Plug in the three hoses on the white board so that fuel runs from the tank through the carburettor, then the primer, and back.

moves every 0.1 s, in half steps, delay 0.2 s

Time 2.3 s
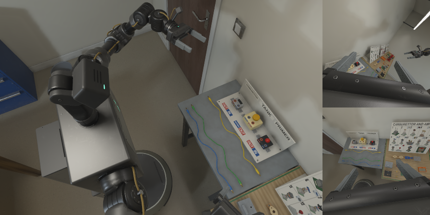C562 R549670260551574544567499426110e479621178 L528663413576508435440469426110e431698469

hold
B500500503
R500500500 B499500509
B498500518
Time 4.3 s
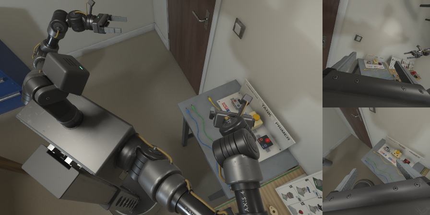C562 R548670345512574566599498483110e547621241 L436662451600508497499469405110e321698430

B490499580
R499500497 B491499578
B491499574
B491499572
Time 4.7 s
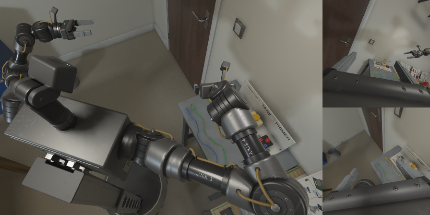C562 R535669370498574567600498505110e556621264 L403663449598508518520469407110e299698408

B492499566
R501500498 B493499561
B494499555
B494499549
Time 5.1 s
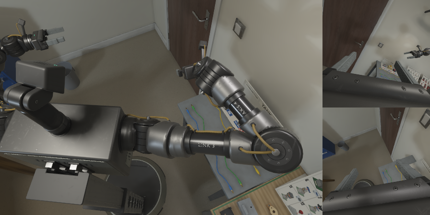C562 R518670391484574565596498526110e561621292 L372662440592508539539469413110e279698378

R503500499 B495500542
L502500501 B496500534
B497500527
L503500502 B498500520
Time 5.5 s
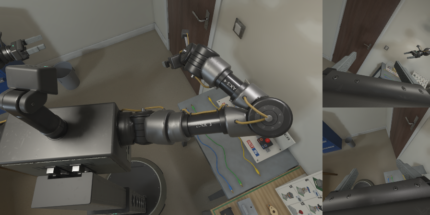C562 R503670403474574562591498540110e560621311 L352662431585508552552469420110e269698355

B499500512
R503500499
hold
hold
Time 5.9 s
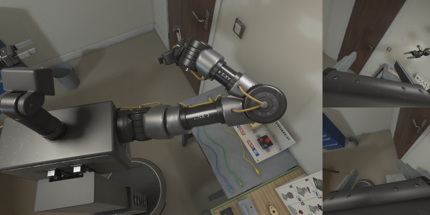C562 R497670408470574560589498546110e560621320 L344662426582508557557469424110e266698345

hold
L500500500
L500500500
hold
hold
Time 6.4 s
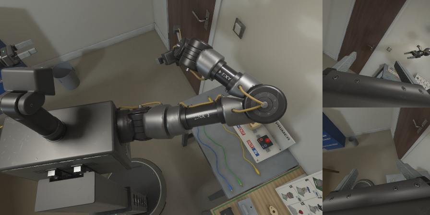C562 R497670408470574560589498546110e560621319 L344662426582508557557469424110e266698345

hold
R503502502499502502500
R508508510499508506500
R518516521496514510500e504506505
R530524528496520514500e502508504
R542534535494528517500e506512506
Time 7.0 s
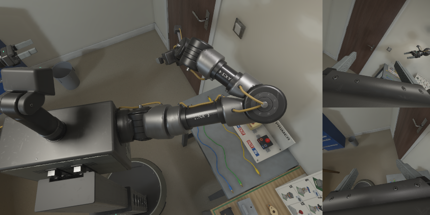C562 R498671409470574561590501543110e560622320 L344662426582508557557469424110e266698345

R553546540494536520500e508520510
R568562542492542521500e509522513
R583578540489548521500e509522513
R600594537487554520500e510526514
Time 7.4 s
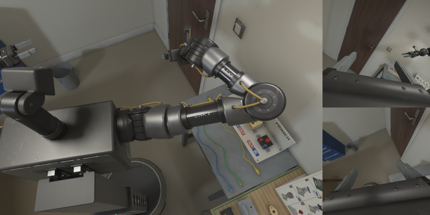C562 R506677415473573563596512527110e561624321 L345662426582508557557469424110e266698345

R613610526487560518500e513528510
R626624510487564513500e511534512
R636634491486566508500e511532509
R640640469486566503500e509534513
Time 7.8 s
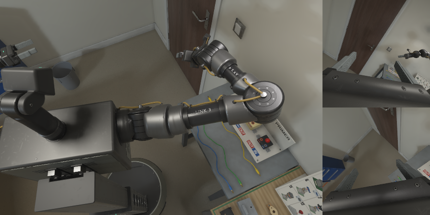C562 R524695422485575564596527491110e563630324 L344662426582508557557469424110e266698345

R644642446485564498500e508534510
R641638425484562492500e508534505
R637630409484558488500e506528509
R626614400483552485500e506526506
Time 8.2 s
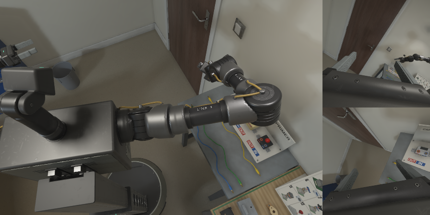C562 R555726416513582556578526443110e566638326 L345663426582508557557469424110e266698345

R615598392486546482500e505524508
R602578394487540480500e504522505
R587562399488534481500e503520502
R570546414489526484500e503518499
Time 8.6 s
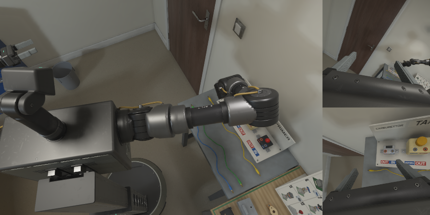C562 R577746399535585541558514420110e566642327 L345662426582508557557469424110e266698345

R552532431492520486500e502514504
R537518452495514490500e502508501
R520510472497508493500
hold
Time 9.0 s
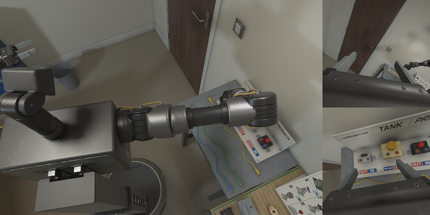C562 R593756380552582525542502409110e567646328 L345662426582508557557469424110e266698345

R500500496
hold
R500500500
hold
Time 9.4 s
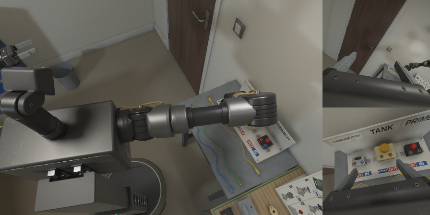C562 R595757378554581524540500408110e567646328 L345662426582508557557469424110e266698345

R499500502501502503500
R495500504504502505500
R488504511510510514500
R477508521519518526460
R466512535526530542460
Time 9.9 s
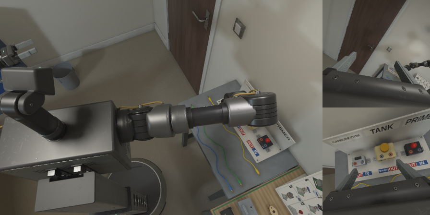C562 R594757378553581524539502408110e567646327 L345662426582508557557469424110e266698345

R456516548528540553460
R448520557526548556460
R444520559523552554460
R444522559518554551460
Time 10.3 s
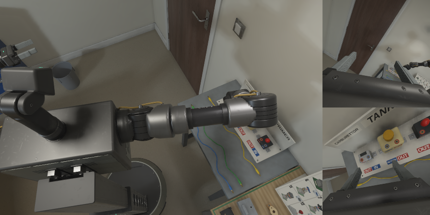C562 R588760384536589529517524404082e567647327 L345662426582508557557469424110e266698345

R443522561520556548460
R446522560521556546463
R447522559525556546500
R448522557528554550500
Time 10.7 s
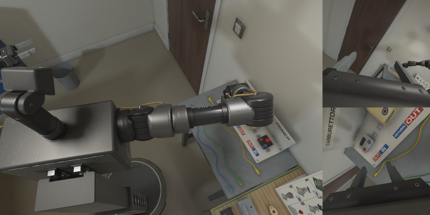C562 R577764397515593533471536411049e568653331 L345663426582508557557469424110e266698345

R449522555528550553500
R457526551526544556500
R464530543524538560500
R471536531518530554500
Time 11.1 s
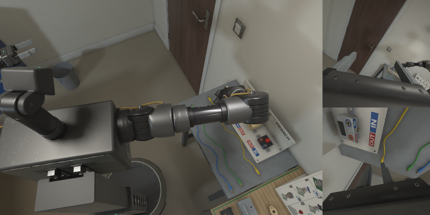C562 R566769408498588547430532436026e567658336 L345662426582508557557469424110e266698345

R478538524512522545500
R487536513508514533500
R495528508505508522500
R499520502503504511500
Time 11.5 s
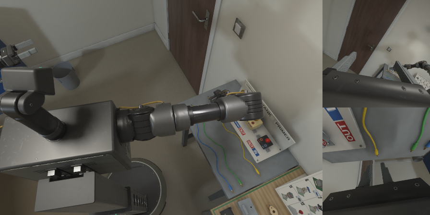C562 R560776416478577560409506458026e566670343 L345662426582508557557469424110e266698345

R500510500
R498504499
hold
hold
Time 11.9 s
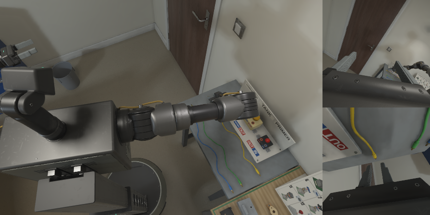C562 R560780417474574562408500461026e565673344 L345662426582508557557469424110e266698345

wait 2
R500502500
R499508502500498500500
R500522504499496502500
R500536507
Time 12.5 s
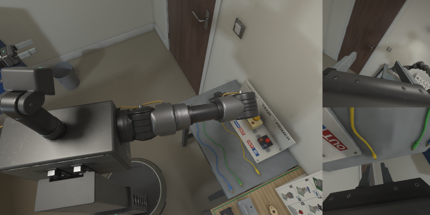C562 R560780417474574562408500461026e565673344 L345662426582508557557469424110e266698345

R499542506498496499500
R498540503
R499528502
R498518499500500500474
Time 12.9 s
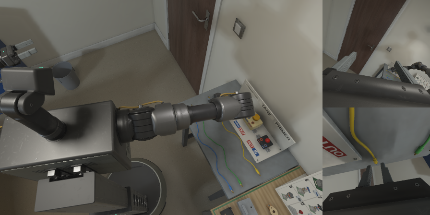C562 R559787418472574561409500458026e563680348 L345663426582508557557469424110e266698345

R500506500
hold
hold
hold
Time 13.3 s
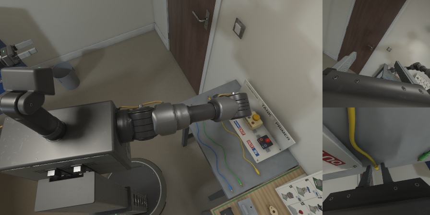C562 R559790418472574561409500458025e562682349 L345662426582508557557469424110e266698345

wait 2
R502500501
R502494501
R502482501500500496500
R502468501501498491500
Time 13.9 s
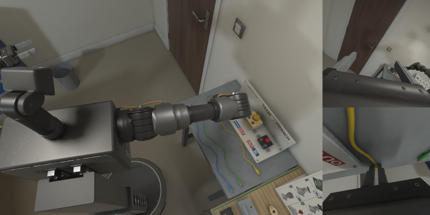C562 R559790418472574561409500458011e562682349 L345662426582508557557469424110e266698345

R507456497499490476500
R513446491496482457500
R525444483490470440500
R536450476484460428500
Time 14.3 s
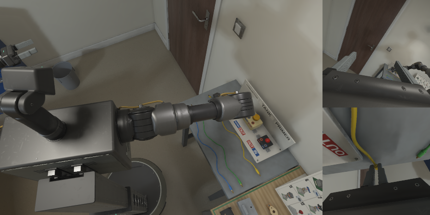C562 R560784418478577559412510454011e565673345 L345662426582508557557469424110e266698345

R549464471478452425500
R552476469475446427500
R555484466475444430500
R555488466476444433500
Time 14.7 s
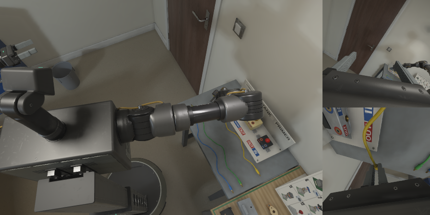C562 R567775414500587550436538434011e567665341 L344662426582508557557469424110e266698345

R552490466477446431500
R547490466476448429500
R542492467475454427500
R538494469471460430500
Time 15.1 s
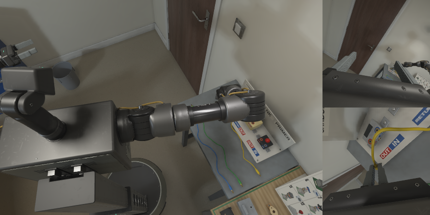C562 R577772407525588540487544411011e567662339 L345662426582508557557469424110e266698345

R532496475468470438500
R528498478469478448500
R521498482475486461500
R516498486481492474500
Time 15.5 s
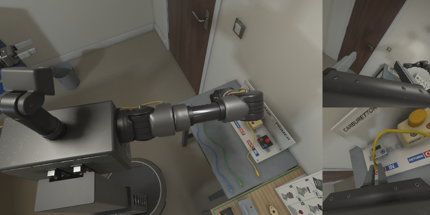C562 R585771401554577535529521407011e567665341 L345662426582508557557469424110e266698345

R511498490488496485500
R508500495
R504500498499500497500
hold
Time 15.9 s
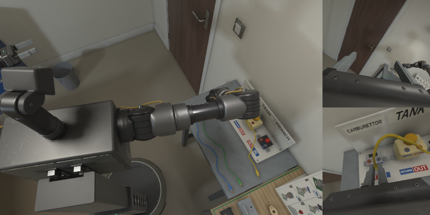C562 R588770398567569529539501408011e566668344 L345662426582508557557469424110e266698345

hold
hold
hold
hold
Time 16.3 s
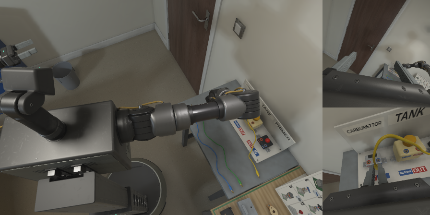C562 R589770398567568529539500408011e566669344 L345662426582508557557469424110e266698345

hold
hold
hold
hold
hold
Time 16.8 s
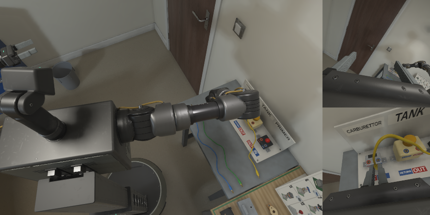C562 R589770398567568529539500408011e566669344 L345662426582508557557469424110e266698345

hold
hold
hold
hold
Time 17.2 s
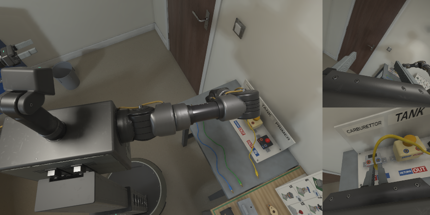C562 R589770398567568529539500408011e566669344 L345662426582508557557469424110e266698345

R503500499
R509502501498500499500
R521502504
R531504507
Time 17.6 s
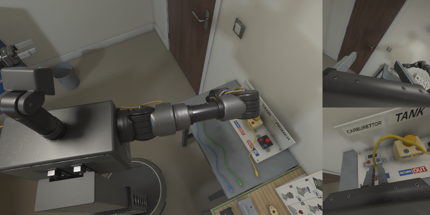C562 R589771398567568528539500408011e566669344 L345662426582508557557469424110e266698345

R539504510
R537504509498500499500
R526502507
R516502505
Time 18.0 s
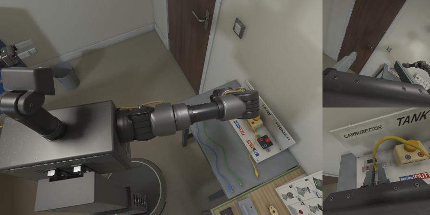C562 R596771399568568528539499408011e566669344 L345662426582508557557469424110e266698345

R506506501
R501512498
R498516499
R500518500
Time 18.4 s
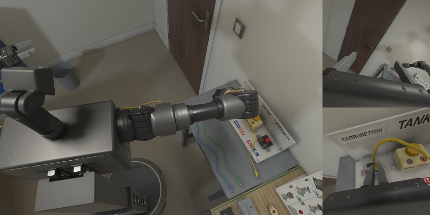C562 R599773400568568527539498408011e565670345 L345662426582508557557469424110e266698345

R500514500
R500510500
R500510500
hold
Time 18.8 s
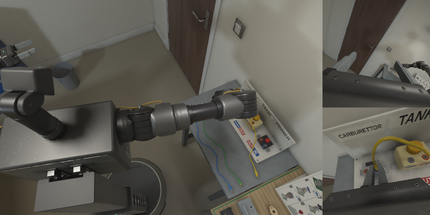C562 R599775400568567528539498408011e565672346 L344662426582508557557469424110e266698345

hold
hold
hold
hold
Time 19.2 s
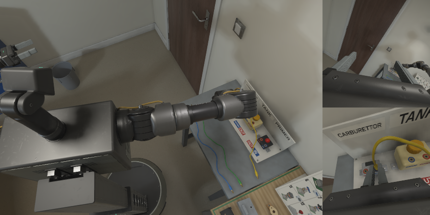C562 R599775400568568527539498408011e565672346 L344663426582508557557469424110e266698345

hold
R500508500
R500512500
R500520500
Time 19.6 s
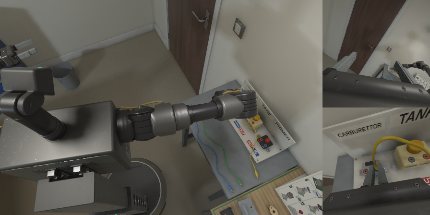C562 R599776400568568527539498408011e565672346 L344662426582508557557469424110e266698345

R500526500
R500526500
R502524501
hold
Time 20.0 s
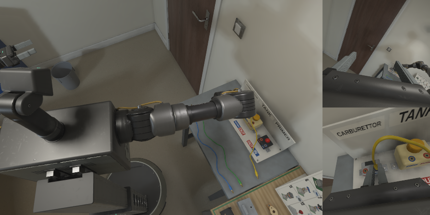C562 R598777400569567528538499408011e564674347 L344663425582508557557469424110e266698345

R502516501
R502510501
R502504501
R500500500
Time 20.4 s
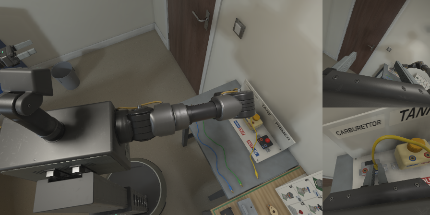C562 R599777400569567528538499408011e564674347 L344663426582508557557469424110e266698345

R500496500
hold
hold
R500496500
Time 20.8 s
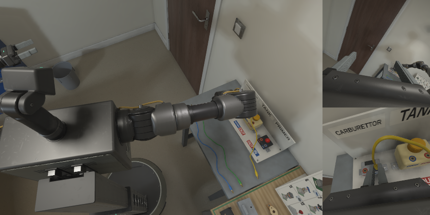C562 R599777400568568527539498408011e565673347 L345662426582508557557469424110e266698345

hold
hold
R500496500501500498516
hold
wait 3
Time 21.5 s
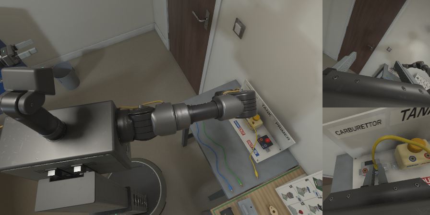C562 R599777400568568527539498408015e565673346 L345662426582508557557469424110e266698345

hold
R498500499
R494494499
R483482494
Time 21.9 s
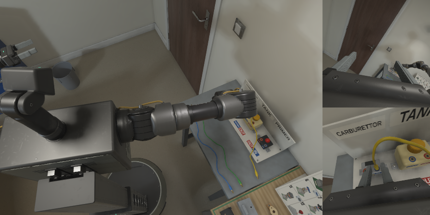C562 R599776400568568528539498408027e565673346 L345662426582508557557469424110e266698345

R466466486
R451452476497500501500
R442442468494500501500
R449448454482498503500
